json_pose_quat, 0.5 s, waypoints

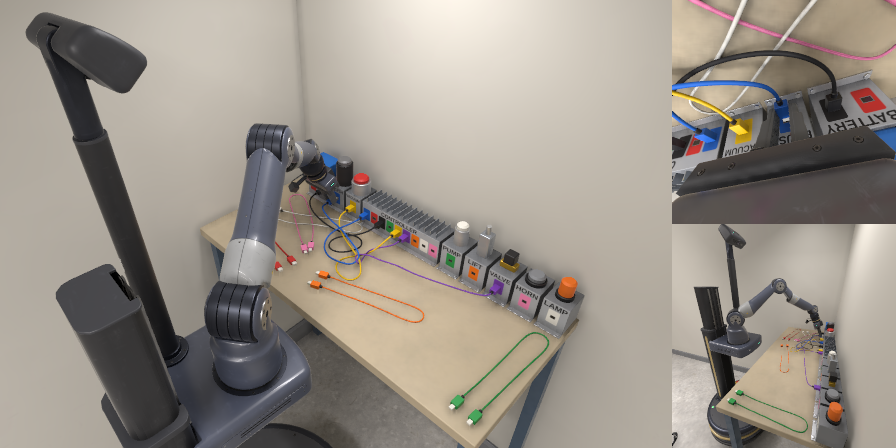R 616 370 54, 41 2 -91, -5 100 0, 17. Base. Camera -222 -645 939, 52 61 -60, 75 -66 -3
{"arm": {"position": [0.616, 0.370, 0.054], "rotation": [0.211, -0.026, 0.977, 0.006], "gripper": 0.017}, "base": [0.000, 0.000, 0.000]}

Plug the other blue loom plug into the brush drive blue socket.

{"arm": {"position": [0.624, 0.370, 0.055], "rotation": [0.211, -0.025, 0.977, 0.006], "gripper": 0.000}}
